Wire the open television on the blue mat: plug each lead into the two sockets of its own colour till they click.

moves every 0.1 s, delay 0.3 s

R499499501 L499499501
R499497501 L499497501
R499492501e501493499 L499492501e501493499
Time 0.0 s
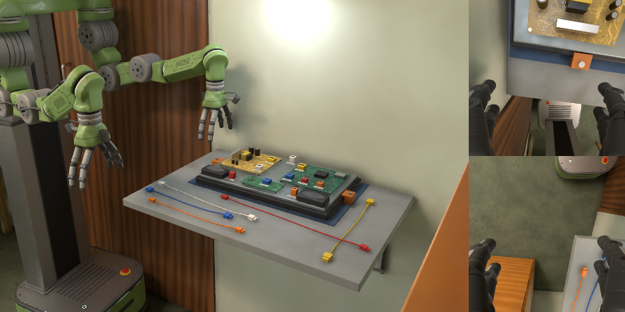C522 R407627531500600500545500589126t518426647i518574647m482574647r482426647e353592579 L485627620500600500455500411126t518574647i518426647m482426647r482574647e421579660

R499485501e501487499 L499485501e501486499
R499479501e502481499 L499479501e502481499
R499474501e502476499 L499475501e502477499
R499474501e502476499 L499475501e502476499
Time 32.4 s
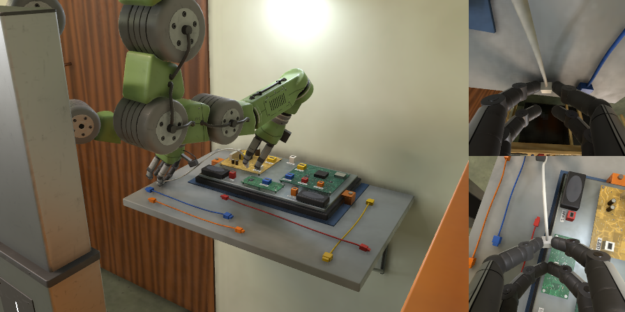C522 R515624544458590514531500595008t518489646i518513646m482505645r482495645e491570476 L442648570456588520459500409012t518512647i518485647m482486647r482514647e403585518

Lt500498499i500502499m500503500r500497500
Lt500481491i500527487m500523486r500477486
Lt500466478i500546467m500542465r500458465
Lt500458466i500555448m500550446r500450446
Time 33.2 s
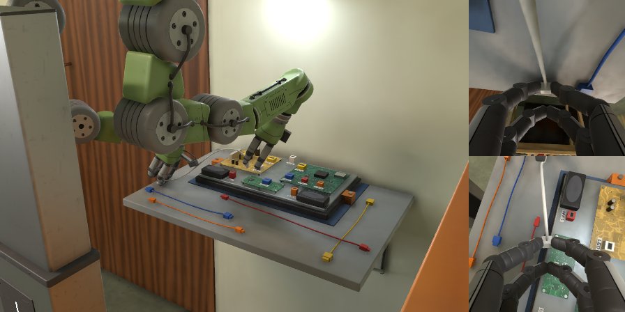C522 R515624544458590514531500595008t518489646i518513646m482505645r482495645e491570476 L442648569456588520459500409007t518509646i518487646m482496645r482504645e403585518

R516500517500521500500 L515456508497483490500e512476513
R518498519500525500500t500523487i500465478m500471480r500530480 L521458511497481488500
R517498519501526500500t500527484i500459473m500465475r500535475 L524467512497481487500
R516497518501527499500t500531480i500455466m500461468r500539468 L526474512498480486500
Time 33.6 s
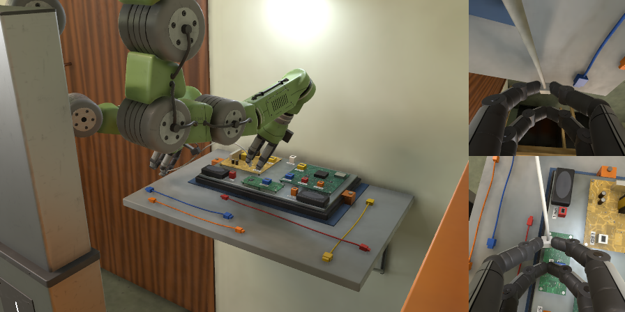C522 R518625548460590518542501591008t518489646i518513646m482505645r482495645e492572478 L444638570460590514468500405006t518509645i518486646m482496645r482504645e405580520

R514496518500527499500t500535476i500451460m500457462r500543462 L527480512500479486500
R513496518500527499500t500538472i500448453m500454456r500546455 L528485512501479486500
R513497517501527499500t500540468i500446446m500452449r500548449 L528490511502480486500
R511498517501527499500t500540469m500452450 L529495511503480486500
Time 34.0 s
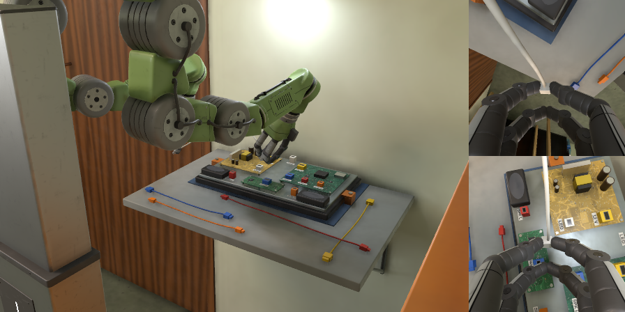C522 R526624556469590531572501569007t518489646i518512646m482505645r482495645e494572479 L455624575476597501496500400006t518509645i518486646m482496645r482504645e410570527

R511498517501526500500r500548450 L530497511504480487500
R510498517501526500500t500539470 L530500511506480487500
R510500517500526499500 L530503511507480487500
R509502517500527499500 L530506510508480487500
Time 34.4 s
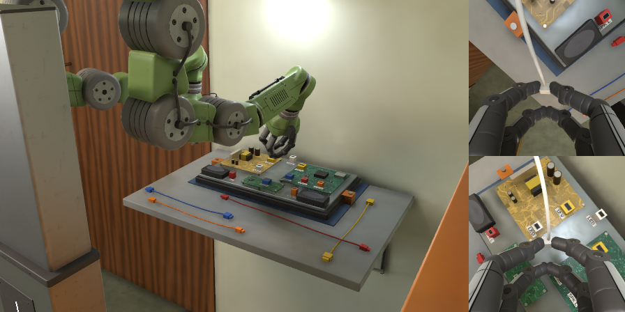C522 R532623565484590541594501535006t518490645i518513646m482504644r482496644e493573479 L469619580496600498527499404006t518509645i518486646m482496645r482504645e414568531

R508503517500527500500 L530508510508481488500
R508505517500526500500 L530511509509480488500
R507508516500526499500e500498508 L529512509510480489500e506516495
R506511514501523499500e498503513 L525513507510483491500e503510497
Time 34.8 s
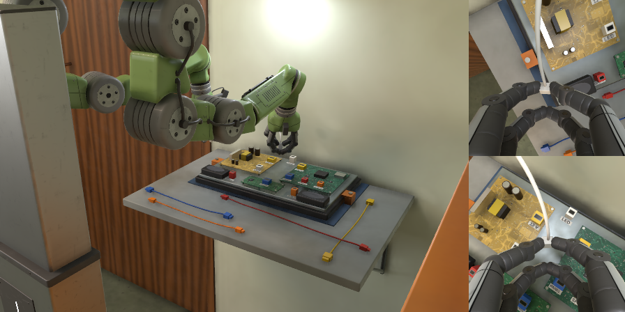C522 R537624572501590544600501496006t518490645i518513646m482504644r482496644e492572482 L483620586513599508554500416006t518509645i518486646m482496645r482504645e416570531

R504512511500519499500 L519513505509486493500
R502511508500515499500 L513510503508489495500
R501510505500511499500 L508508501506492496500
Rt500535475i500448454m500455458r500545458 L503504499
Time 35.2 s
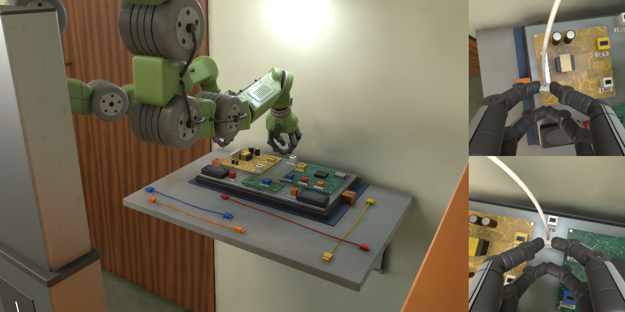C522 R541628580517590540592501460006t518490645i518513646m482504644r482496644e491572488 L496625590523594526576499435006t518509645i518486646m482496645r482504645e418575530

R499501500501502500500t500530481i500453463m500460467r500540467 L500501498501499499500
R499499499t500525486i500459472m500466475r500534475 Lt500461470i500555447
Rt500520491i500466480m500473483r500527483
Rt500519491i500467481m500474484r500526484
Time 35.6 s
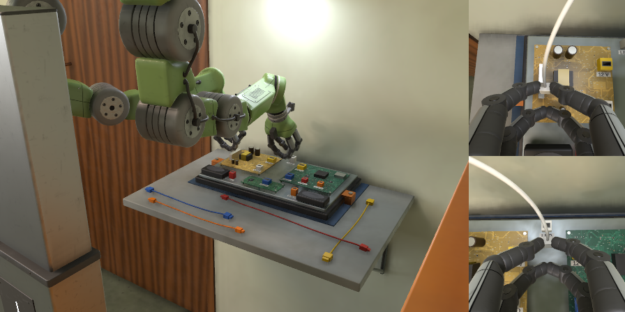C522 R543632582524590537584500445006t518490645i518513646m482504644r482496644e491573491 L500629592524590536583499445006t518509645i518486646m482496645r482504645e419577528

hold
Rt500521489r500527483 L499500500
hold
L498500500
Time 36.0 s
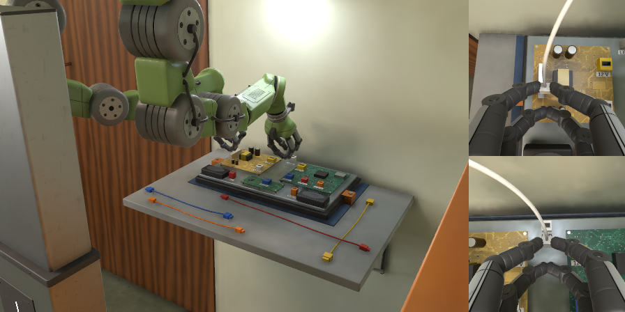C522 R543632582524590537583501445008t518489646i518512646m482505645r482495645e491573491 L500629592525590536583499445006t518509645i518486646m482496645r482504645e419577528

hold
hold
hold
R504501506e505491510 Le502493501
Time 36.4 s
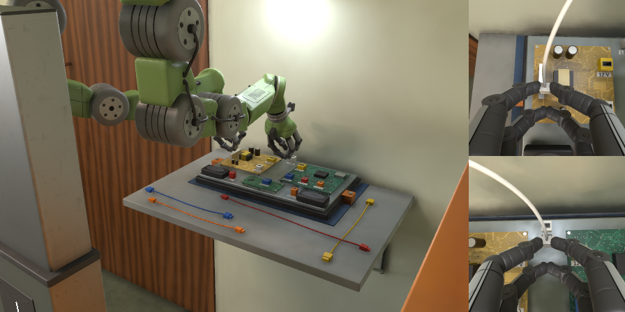C522 R543632582524590537583501445008t518489646i518512646m482505645r482495645e491573491 L500629592525590536583499445006t518509645i518486646m482496645r482504645e419577528

R508503512499501499500e509488517
R508504513t500523487i500465478m500471480r500529480e508492517 Le501497501
R505506510500501500500t500528484i500460473m500465475r500535475
R503504507t500527484m500466475r500534475
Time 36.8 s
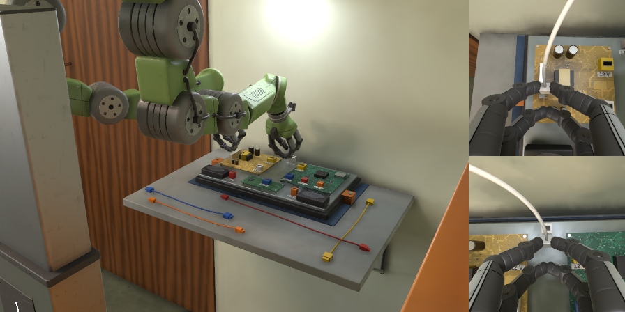C522 R544632584524590537583500445008t518489646i518512646m482505645r482495645e492572492 L500629592525590536583499445006t518509645i518486646m482496645r482504645e419576528

R501506502500501500500t500521489i500467481m500473483r500527483
R500505500i500468481
R500505499
R501504497
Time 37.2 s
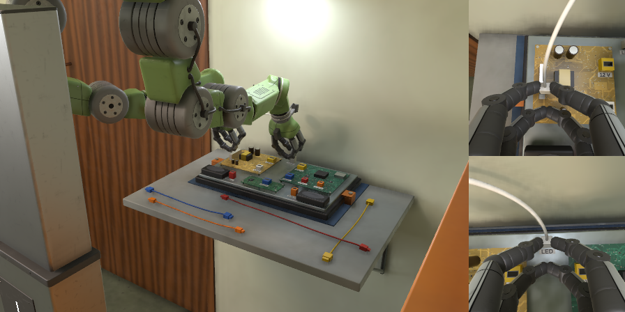C522 R547635588525590536583500444007t518489646i518512646m482505645r482495645e494569497 L500629592524590536583499445006t518509645i518486646m482496645r482504645e419575528

R503504496t500525486i500462476m500468478r500532478
R501504498t500529483i500458470m500463472r500537472
R497504500t500533478i500454463m500459465r500541465
R495504501t500537474i500450457m500456459r500545459
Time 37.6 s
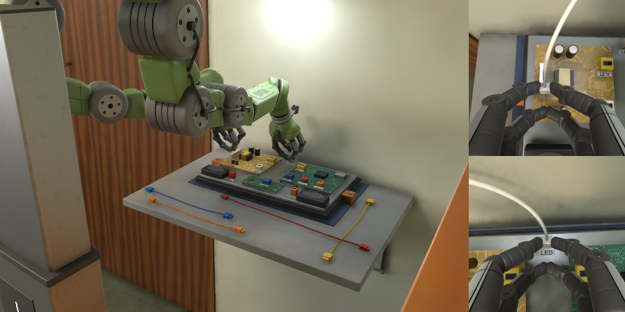C522 R547636588525590537582500443007t519489646i518512646m482505645r482495645e495570498 L499629592525590536583499445006t518509645i518486646m482496645r482504645e419575528

R494504501t500539471i500447451m500453453r500547453
R496505498498500501500t499540469i500446447m500452450r500548449
R499506495496500503500 Lt500462471i500555446
R499506494494500505500 L499499500
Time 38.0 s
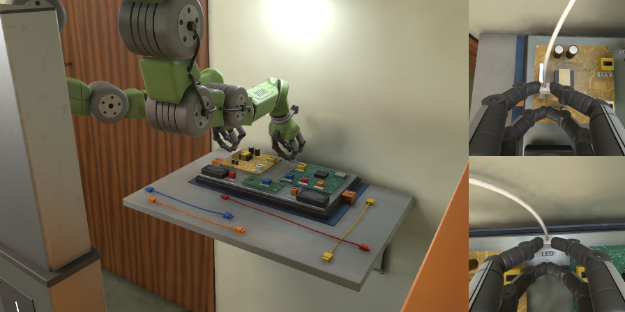C522 R547636589526590536582500443007t519490646i518512646m482504644r482496645e495569498 L500629592525590536583499445006t518509645i518486646m482496645r482504645e419575528

R498507493492500506500
R498509494491500506500
R498511494491499505500
R497513493
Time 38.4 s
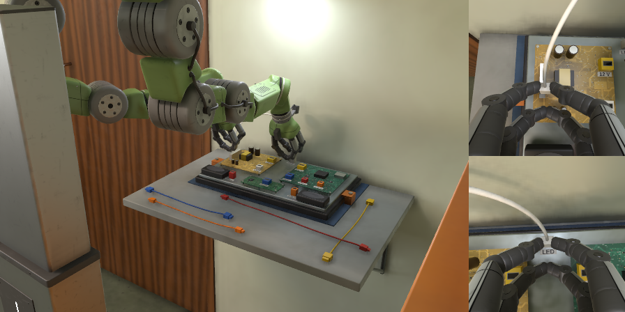C522 R546636589522592532582500443006t518490645i518512646m482504644r482496644e496567500 L499629592525590536583499445006t518509645i518486646m482496645r482504645e419575528

R497515492496500502500
R496517491t500540468i500446450r500548450
R496518492
R497519492
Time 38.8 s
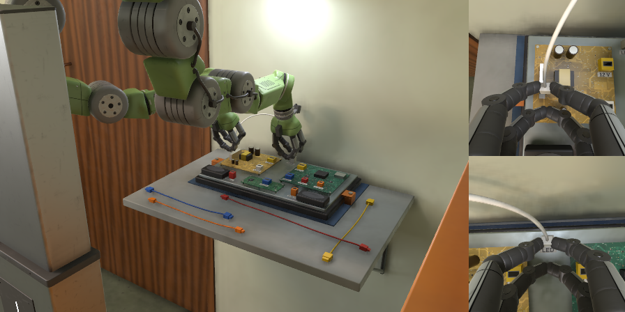C522 R546636589518595526582500443006t518490645i518512645m482504644r482496644e499563505 L500629592525590536583499445006t518509645i518486646m482496645r482504645e419575528

hold
R498518493
hold
hold
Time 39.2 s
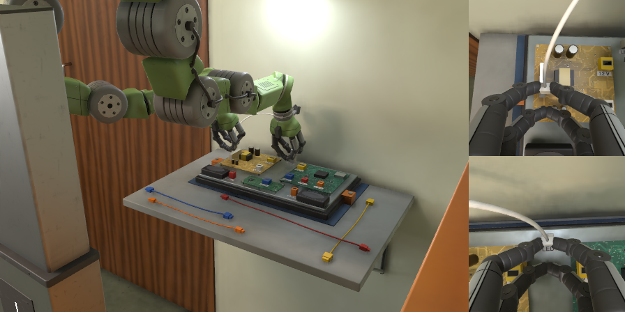C522 R546636588519595527582500443006t519490644i518512645m482504644r482496644e499563505 L499629592525590536583499445006t518509645i518486646m482496645r482504645e419575528

hold
hold
R498512495
R499507497
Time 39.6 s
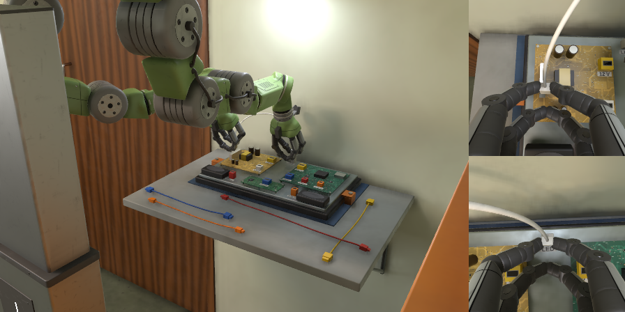C522 R546637588519595527582500443006t519490644i518512645m482504644r482496644e499563505 L499629592525590536583499445006t518509645i518486646m482496645r482504645e419575528

R499505499
R500505499
R502505496
R503505493
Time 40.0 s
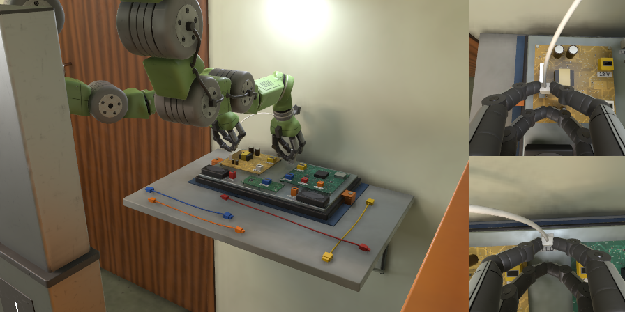C522 R546636589518595525582499443006t518490644i518512645m482504644r482496644e499563506 L500629592525590536583499445006t518509645i518486646m482496645r482504645e419575529

R500505492
R497505493
R494505497
R492505500
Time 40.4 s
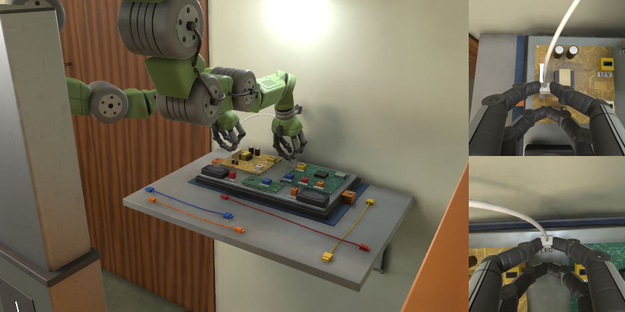C522 R547636589517595525582500443006t518490644i518512645m482504644r482496644e500562506 L499629592525590536583499445006t518509645i518486646m482496645r482504645e419575528

R495506498
R499508495
R499510494
R499512494
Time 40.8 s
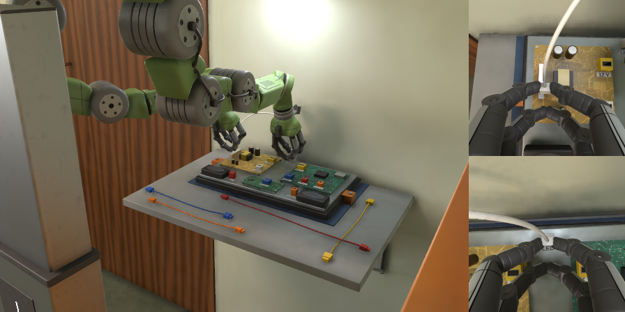C522 R546636588518595525582499443006t518490644i518512645m482504644r482496644e499562506 L500629592525590536583499445006t518509645i518486646m482496645r482504645e419575528

R498514494
R498515494498500502500
R498516494
hold
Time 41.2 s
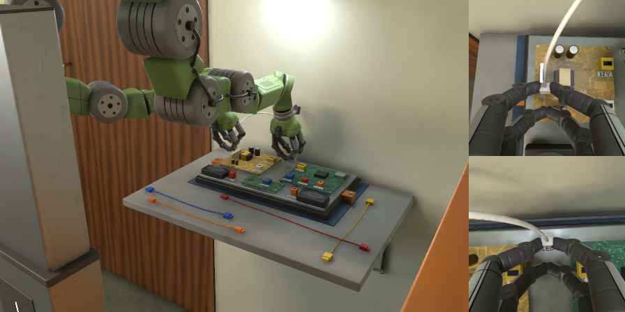C522 R546636588518595526582500443006t518490644i518512645m482504644r482496644e499563506 L499629592525590536583499445006t518509645i518486646m482496645r482504645e419575528

hold
hold
R498509495t500532479i500454466m500459465r500541465
R499503497t500512495i500481492m500483491r500517491
R500502498t500499500i500499500m500500501r500500501
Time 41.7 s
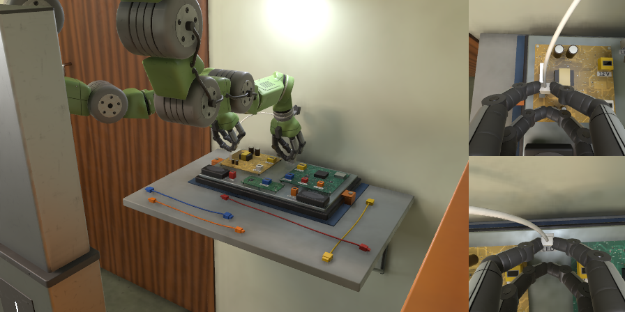C522 R546637589518595526582500443006t518490644i518512645m482504644r482496644e499563505 L499629592525590536583499445006t518509645i518486646m482496645r482504645e419575528

Rt500499500i500501500m500501500r500499500 Lt500462472i500555445
Rt500499499i500501500m500501499r500499499
R498500497499500501500t500499500i500501500m500501499r500499499
R500493499497499502500t500496500i500503500m500505500r500495500
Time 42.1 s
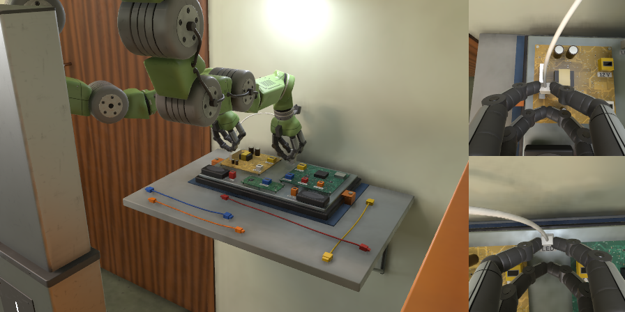C522 R546636589517595525582500443009t519488645i518513646m482506645r482495645e499562506 L500629592525590536583499445006t518509645i518486646m482496645r482504645e419575528

R502489500496499503500t500493501i500505500m500510501r500490501
R502488500496499503500t500493501i500504500m500510501r500490501
R501491499496499502500t500497501i500502500m500507501
R501494499497499501500t500501502r500496501
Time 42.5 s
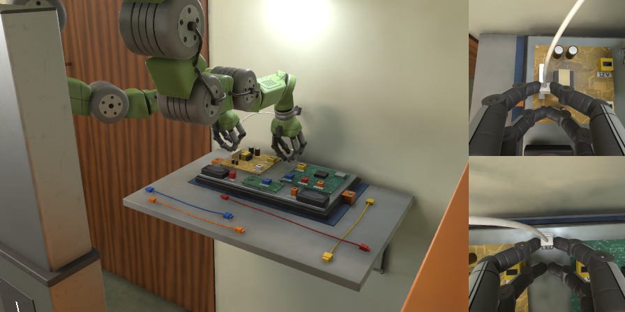C522 R546636588515596522583500444014t519486645i518516646m482508645r482492645e500561507 L500629592525590536583499445006t518509645i518486646m482496645r482504645e419575528

R500497499t500502501
Rm500501500
hold
hold
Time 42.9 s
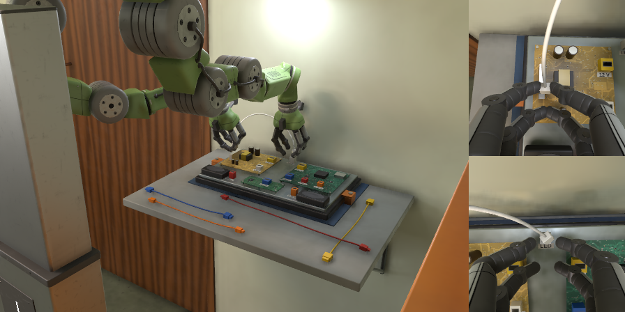C522 R547633588512598517584500445023t519480646i518519646m482518646r482482646e503556511 L500629592525590536583499445006t518509645i518486646m482496645r482504645e419575528

hold
R499499499
Rt500502500i500499501m500499501r500502500
R498498499t500505500i500496501m500496501r500505500
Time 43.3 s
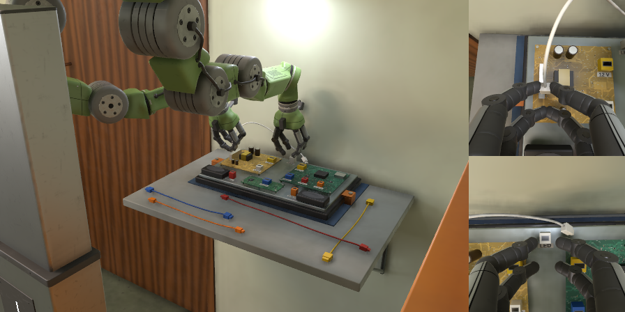C522 R547633588512598517584499445022t519481647i518519646m482518646r482481647e503555511 L500629592525590536583499445006t518509645i518486646m482496645r482504645e419575528

R498498500t500505500m500496500r500505500e501502501
Rt500505500i500494500m500494500r500505500e501505501 Le502501501
R499500499t500505500i500494500m500494500r500505500
Rt500505500i500494500m500495500r500505500
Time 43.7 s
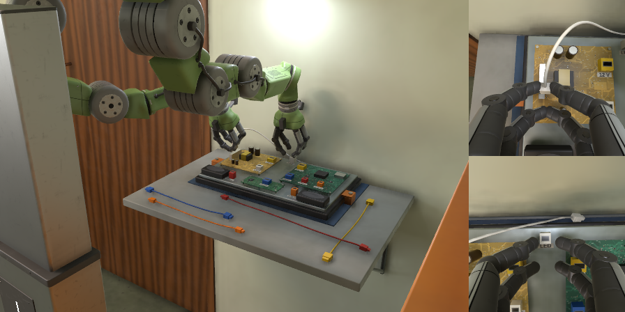C522 R547632588512598517584499445019t519484647i518518647m482518647r482483647e503555511 L500629592525590536583499445006t518509645i518486646m482496645r482504645e419575528

Rt500505500i500494500m500494500r500506500
R499500499t500505500i500494500m500494500r500506500
R499501499t500504500i500494500m500494500r500505500
R499503498t500510496i500484493m500485493r500515493
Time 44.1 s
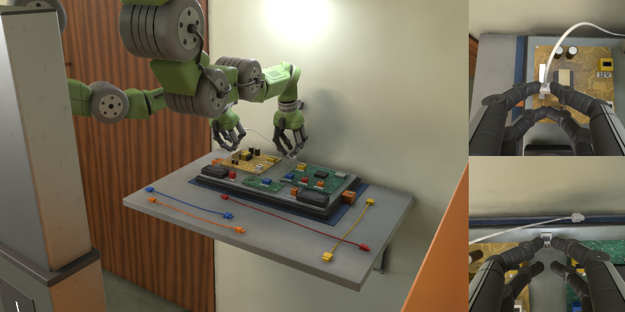C522 R547633589512598517584499445006t519490647i518512647m482511647r482489647e503557511 L500629592525590536583499445006t518509645i518486646m482496645r482504645e419576528

R499504498t500525485i500464476m500465476r500535476
R498506497t500522487i500469480m500470480r500531480
R498505497t500515491i500477486m500478487r500522487
R498504498t500508496i500487493m500488494r500512494
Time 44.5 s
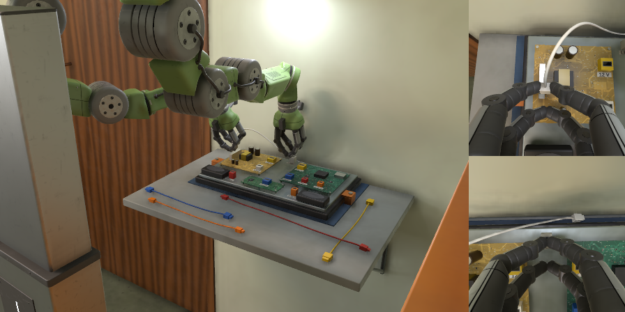C522 R547633589512598517584499445000t519494647i518506647m482506647r482494647e503557511 L500629592525590536583499445006t518509645i518486646m482496645r482504645e419576528

R499503498t500501499i500496498m500497498r500503498
R499503498m500497498
R499502498t500501499i500496498m500497498r500503498
Rt500502498
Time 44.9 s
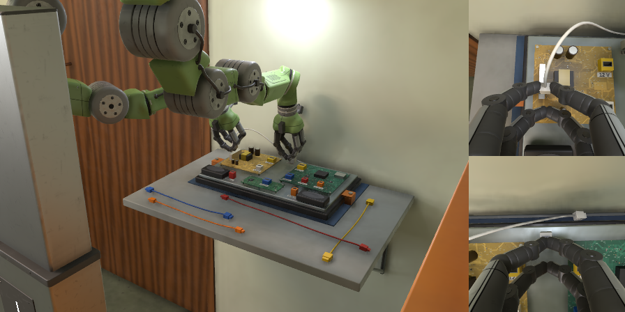C522 R547636588512598517584499445000t519495646i518506647m482505646r482495646e502558511 L500629592525590536583499445006t518509645i518486646m482496645r482504645e419576528

hold
hold
hold
R498490491501500501500i500497498e498507492
R499481482t500498500i500502499m500501499r500499499e495512481 L499500499501500501500e501499501
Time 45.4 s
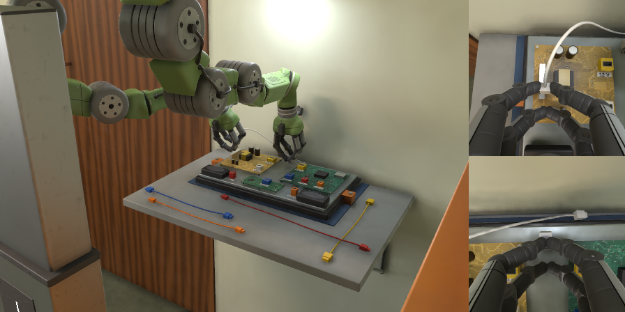C522 R547637588512598517584499445000t519493646i518506646m482506646r482494646e503559511 L500629592525590536583499445006t518509645i518486646m482496645r482504645e419576528

R500475470t500489501i500511501m500511501r500489501 L499499499
R501473460500499500500t500482501i500518501m500518501r500482501 L499497499
R504476454500495500500 L501490499500504499500
R506481451500490500500t500492500 L502483499500509499500
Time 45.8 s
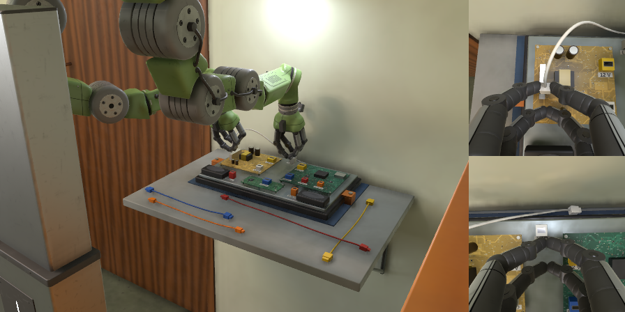C522 R547632583511598518584501445000t519492646i518507646m482507646r482493646e501562506 L500629592524590536583500445006t518509645i518486646m482496645r482504645e419575528

R507485450499486500500t500498500i500503500m500503500r500497500 L503476500500513500500
R508488450499484500500 L504472501500516500500t500462473i500555444
R510491450500483500500t500501500 L505471501500516500500
R510493449500482500500 L504472500500516500500
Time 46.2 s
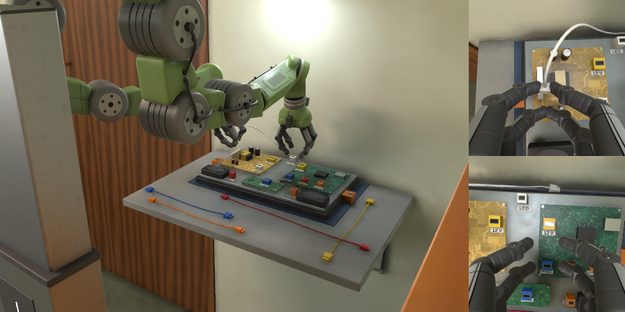C522 R549623564510597520589501454032t519476647i518524647m482524647r482476647e497566491 L501624592527590534578500438006t518509645i518486646m482496645r482504645e419575528

R510494448500480500500i500499500m500499500r500501500 L505472500500516500500
R510495448500479500500t500501500 L505472500500516500500
R511497449500479500500t500501500e501505481 L505473499500516500500
R512499449500479500500m500499500r500501500 L506473499500517499500
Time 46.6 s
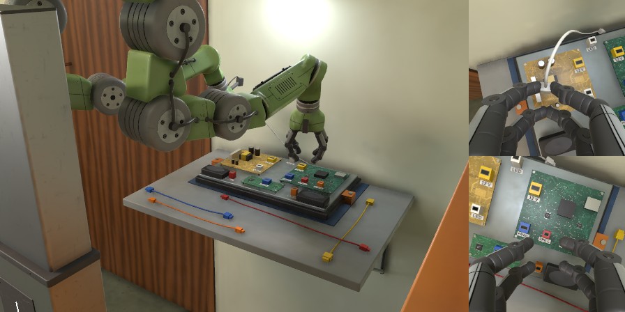C522 R553619543505597523598500478032t519476647i518524647m482524647r482476647e494568477 L503612592535590527561500421006t518509645i518487645m482496645r482504645e419571531

R512500449500478500500 L506474498500517499500
R512500450500477500500 L506474497500518499500
R511502452500477501500 L506475495500519500500
R510502455500477501500 L505475492500519499500
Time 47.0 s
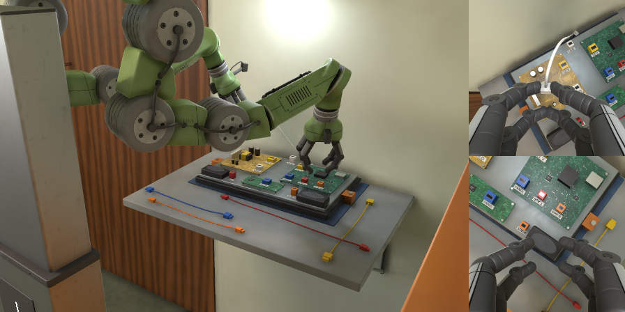C522 R558618521498597524600500509030t519477647i518523647m482523647r482477647e493570467 L506601592541590518539500408006t518509646i518487645m482496645r482504645e421566534

R510503459500478500500 L504476488500521499500
R508504465500479500500 L503478484500522499500
R505503476500485500500 L501481480500522498500
R502502487500491500500 L499484476499523498500
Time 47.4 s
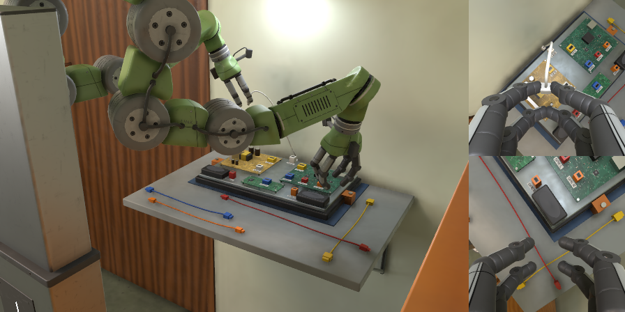C522 R562619501489597523591500542030t519477647i518523647m482523647r482477647e496570462 L509590588545589506512500401006t518509646i518487645m482496645r482504645e424560538

R500501494500495500500 L496489473499523498500
L494493470499523498500
L492499467498523498500e498502496
Re501500501 L491503466498522498500e499509496
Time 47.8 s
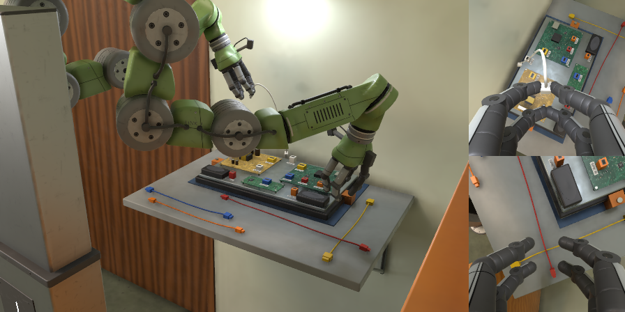C522 R565620492484596521580500559030t519477647i518523647m482523647r482477647e500570460 L510583579546588490478501402006t518509646i518487645m482496645r482504645e425556539

L490509464498523499500e497510494
L489513464498523499500e496507492
L489515467498520499500e495506492
L489516470498518499500e495506492
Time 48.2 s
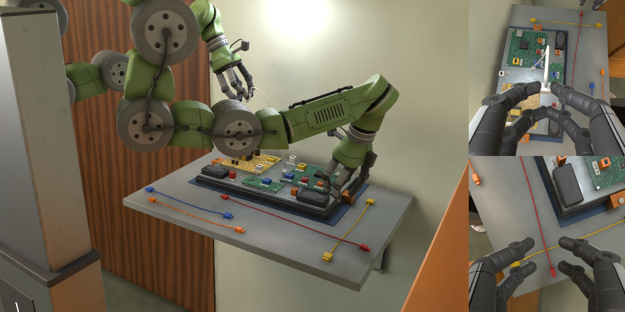C522 R565620492484596521580500560030t519477647i518523647m482523647r482477647e500570460 L507583564543586474447501415006t518509646i518487645m482496645r482504645e424557537

L490514475499515500500e497505494
Re501499500 L492512480499512500500e499506495
L494510485499509500500
L495507489499507500500
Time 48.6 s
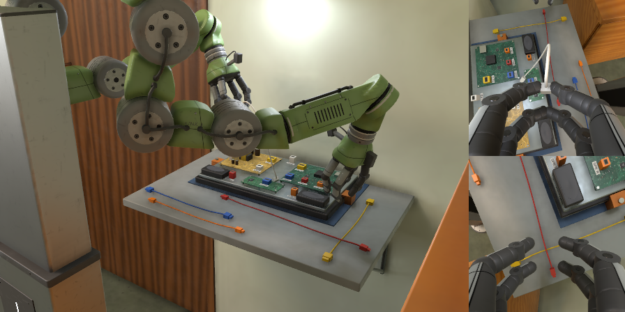C522 R565620492484596521580500560030t519477647i518523647m482523647r482477647e500570460 L503589550535585461425500434006t518509646i518487645m482496645r482504645e422560533

L496503494499504500500
hold
hold
hold
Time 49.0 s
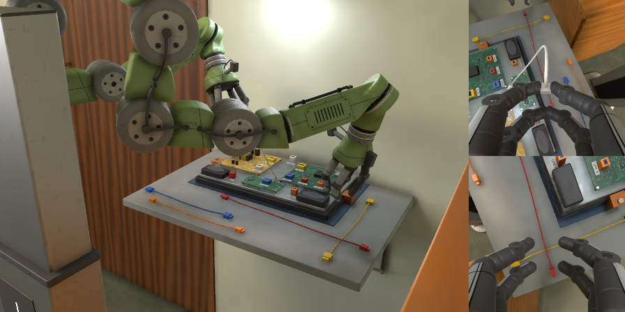C522 R565620492484596521580500560030t519477647i518523647m482523647r482477647e500569460 L501593544530585456417500444006t518509646i518487645m482496645r482504645e421562531

hold
hold
R498499501
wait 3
L499495499
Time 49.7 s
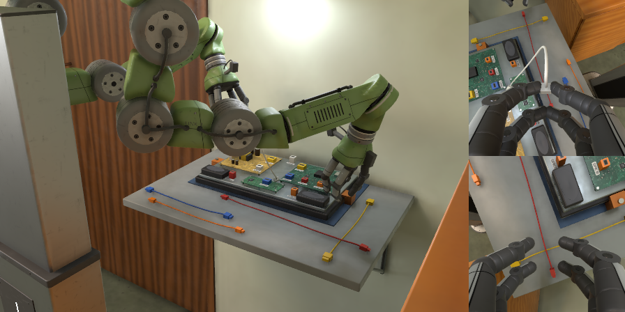C522 R565620492484596521580500560030t519477647i518523647m482523647r482477647e500569460 L501593544529585456417500444006t518509646i518487645m482496645r482504645e421562531

L500490497
L502486493500500499500
L503484490
L503486488t500461471i500554445
L503489488
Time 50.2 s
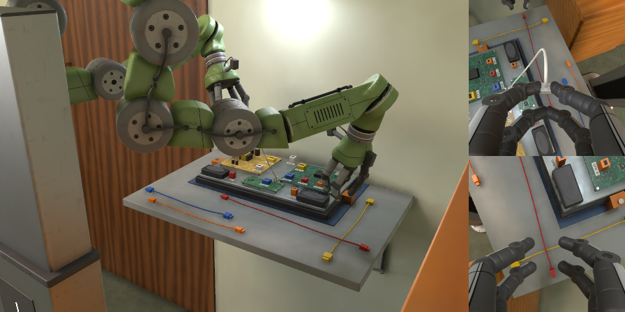C522 R565620492484596521580500560030t519477647i518523647m482523647r482477647e500569460 L501590544530585456417500444006t518509646i518487645m482496645r482504645e421561531

L503492491499500499500
L501494495
L499496497
L499498499
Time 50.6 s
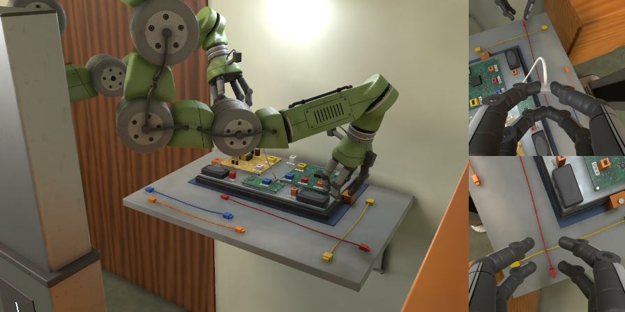C522 R565620492484596521580500560030t519477647i518523647m482523647r482477647e500569460 L503585539530584456417501444006t518509645i518487645m482496645r482504645e422558529

hold
hold
hold
hold
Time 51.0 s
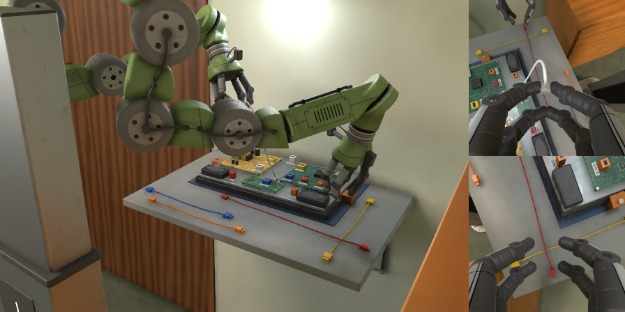C522 R565620492484596521580500560030t519477647i518523647m482523647r482477647e500569460 L504584538531584455417501444006t518509645i518487645m482496645r482504645e422558529

hold
hold
hold
hold
